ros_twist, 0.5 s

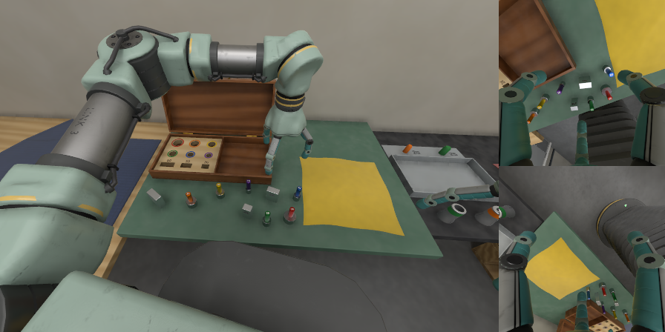R 335 -334 1058, 0 1 -100, -50 87 1, 142, tips 0 -82 147, 71 41 147, -71 41 147. L 487 31 1016, 0 0 -100, 24 -97 0, 118, tips 0 67 147, 58 -33 147, -58 -33 147. Base. Head 15 48. Camera 102 18 1387, 64 17 -75, 25 -97 0

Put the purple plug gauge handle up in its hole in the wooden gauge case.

right_twist: {linear: {x: 0.000, y: 0.000, z: 0.000}, angular: {x: 0.00, y: 0.00, z: 0.00}}
right_gripper: {position: 0.142}
right_thumb: {thumb_x: 0.000, thumb_y: 0.000, thumb_z: 0.000}
right_index: {index_x: 0.000, index_y: 0.000, index_z: 0.000}
right_middle: {middle_x: 0.000, middle_y: 0.000, middle_z: 0.000}
left_twist: {linear: {x: -0.037, y: 0.066, z: -0.065}, angular: {x: 0.00, y: 0.00, z: 0.95}}
left_gripper: {position: 0.082}
left_thumb: {thumb_x: 0.000, thumb_y: -0.022, thumb_z: 0.000}
left_index: {index_x: -0.029, index_y: 0.017, index_z: 0.000}
left_middle: {middle_x: 0.029, middle_y: 0.017, middle_z: 0.000}
cmd_vel: {linear: {x: 0.000, y: 0.000}, angular: {z: 0.000}}
head: {pan: 0.00, tilt: 0.00}
